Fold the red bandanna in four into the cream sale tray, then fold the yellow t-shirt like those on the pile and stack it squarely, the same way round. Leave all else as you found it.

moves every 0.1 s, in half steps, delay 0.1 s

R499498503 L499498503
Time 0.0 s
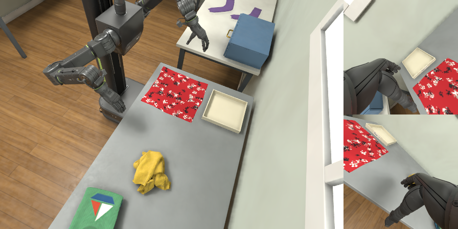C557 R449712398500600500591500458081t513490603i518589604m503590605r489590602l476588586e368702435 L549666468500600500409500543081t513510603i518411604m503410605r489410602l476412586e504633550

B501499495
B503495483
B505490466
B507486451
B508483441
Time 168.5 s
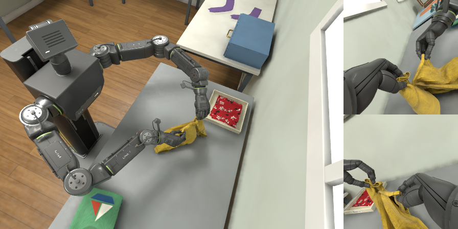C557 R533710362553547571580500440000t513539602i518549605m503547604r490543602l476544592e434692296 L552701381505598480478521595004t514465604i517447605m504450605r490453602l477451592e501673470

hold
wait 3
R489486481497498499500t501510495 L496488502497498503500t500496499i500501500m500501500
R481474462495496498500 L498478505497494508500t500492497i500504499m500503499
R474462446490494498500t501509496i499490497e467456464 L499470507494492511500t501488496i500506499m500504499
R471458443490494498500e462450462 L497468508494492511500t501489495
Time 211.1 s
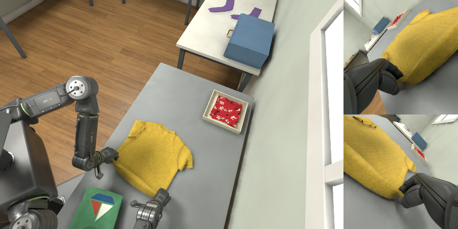C557 R510744292502600502554497584001t515535604i517549606m504546605r489542602l477544592e469678206 L451743334501600501432502427004t512467603i517450605m504451604r489455602l477453592e429651373

hold
L496504502
hold
hold
hold
hold
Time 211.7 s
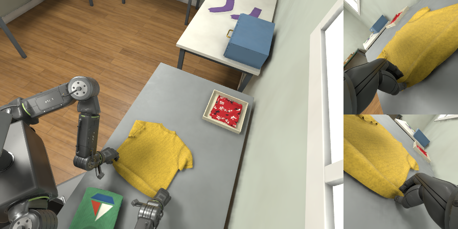C557 R510745293500600500554500584001t515535604i517550606m504546605r489542602l477544592e471678207 L451745335500600500432500427004t512467603i517450605m504451604r489455602l477453592e430654375

R495500498 L495500498t502489496
R493502494t499508497i501492497m500499499r500502500l500502500 L493502494t501493498i500505499m500501500r500499500l500498500
R492502492t498496500i501501499m500505500r500507500l500507500 L490502491t501505500i500497500m500495500r500492500l499493500
R491502491t498494501i501500500m500504501r500509500l500506500 L490502491t500507501m500497500r500493500l499492500e504498485
R491500491t498488501i500506500m500509501r500512500l500510500 L490500491t500513501i500491500m500492500r500490500l500491500e503494488
R491498491t499491501i500503500m500503500r500506500l500506500 L490500491t500508501i500496500m500497501r500496500l500495500e503494488
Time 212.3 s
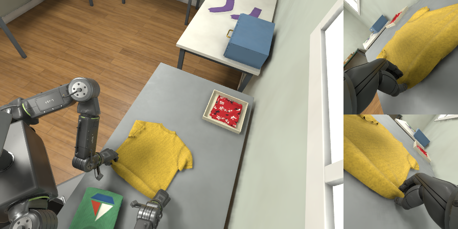C557 R509746291500600500554500584007t513531604i518551605m503550605r489549602l477550592e470678206 L450746333500600500432500427011t513471604i518447605m504447604r489448602l476447592e430654373

R491498491t500491501i500509500m500507500r500508500l500509500 L490500491t500509500i500491500m500493500r500492500l500492500e503496488
R491498491t500498500i500504500m500501500r500502500l500503500 L490500491t500503500i500497500m500498500r500497500l500496500e503496488
R491498491t500495500i499509500m500506500r500507500l500507500 L490500491t500507500i500492500m500492500r500492500l500492500e503498488
R490498491t500499500i499504500m500501500r500502500l500502500 L490498491t500503500i500498500m500497500r500497500l500497500e502498490
R490500491t500494500i499509499m500507500r500507500l500507500 L490498491t500507500i500493500m500492500r500492500l500493500e502498490
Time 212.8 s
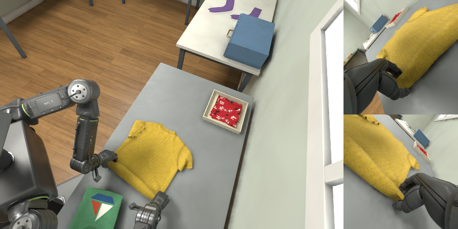C557 R508746289500600500554500584025t513521605i517560605m503558605r489558602l477560592e468678204 L448746331500600500432500427031t512482604i518437605m504439605r489439602l477437592e431653371

R491500491t500489500i500512499m500510500r500510500l501509500 L490498493t500511500i500490500m500488500r500489500l500489500e501496488
Rt500484500i501513500m500515500r500512500l501513500 L491500495t500512500i500487500m500488500r500488500l500489500
R496494495i501508501m500512500r500512500 L495496498i500492500
R496474502l500505499 L499476503i500497500l500497499
R497452503t500500499i500497500m500501500r500502500 L502452505500502500500t500501500i500501500m499500500r500499500l500499500
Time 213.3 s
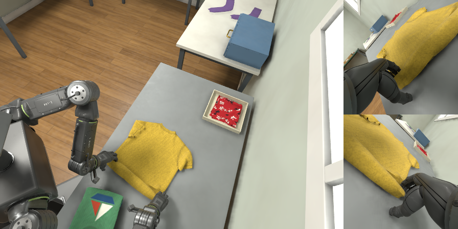C557 R507746288500600500554500584054t512507605i518575605m503572606r489571602l477573592e466679203 L447746330500600500432500427056t512494604i518425605m504426605r489426602l477425592e431652369

R498438505501504497500t500500499i500499500m500500499r500501500l500502499 L506438508500506500500m500501500
R499436507503510497500t500501500m500499500r500499500l499502499 L510436513500510500500t500499500i500502500m500502500r500501500l500501500
R501438508505516496500i500499500l499502499 L518440521500514500500i500502500l500501500
R502442510505518496500t500501500m500498500r500498500 L525444526500516500500t500498500i500503500m500502500r500502500l500502500e458448534
R503446512507518495500t500506500i500499500m500499500 L533446536500518500500t501494500r500502500e449434523
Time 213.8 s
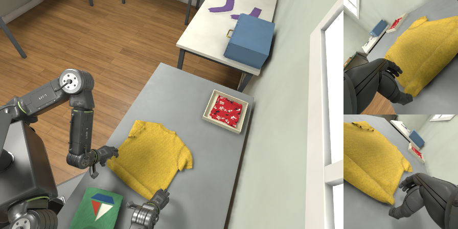C557 R507734289502600502559498581055t512506605i518573606m503573605r489573602l477572593e465678201 L449734333500600500428500431055t512495604i518427605m504427605r489426602l477425592e426645374

R501450513507518495500t500502500i500499500m500498500r500498500l499502499 L538450542500518500500t500498500i500502500m500502500l500502500e447436523
R502454514507518495500t500503500i500498500l499502499 L543454549500520500500t500495500i500503500r500502500l500501500e448452536
R505460515507518495500t500499500 L545460552500518500500t500501500i500501500e454472544
R504472514505514496500 L534472542499514498500
hold
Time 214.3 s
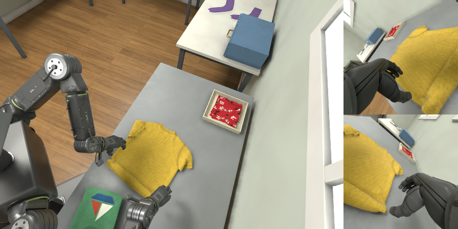C557 R509724292505600506569492572049t513509604i518571605m503571605r489571602l477570593e465676201 L458724341499600500419499441049t513491604i518430605m504429605r489429602l477427592e416634381

hold
hold
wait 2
L498500501
R496498502
R496498502
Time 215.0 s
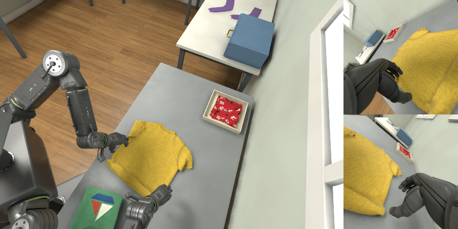C557 R509723292506600506571491570050t512508604i518571605m503571605r489571602l477570593e465676202 L460723343500600500418500443050t513492604i518430605m504429605r489429602l477427592e413633384

hold
R496498502
hold
R496498502
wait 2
R483514516496490502500 L495514469500490500500
R470530531495482504500 L494530441500482500500
R462544538493474505500 L496546425502474499500e573552433
